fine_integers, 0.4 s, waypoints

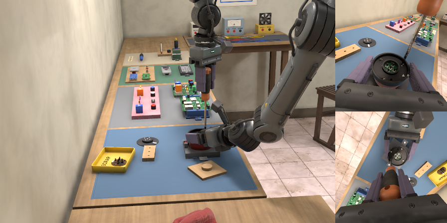R 327 2 203, 1 0 -100, 73 69 1, 33. L 343 30 58, 43 -85 -31, -89 -45 1, 81. Base. Camera 506 1176 544, -5 -94 -33, -100 7 -4
32656,152,20279,12395,28727,45,3287,34274,2962,5818,18259,-11163,13137,8065,0,0,0

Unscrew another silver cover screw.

32574,201,20838,20943,23250,6,1950,34268,2955,5823,18152,-11243,13127,7171,33,50,-2
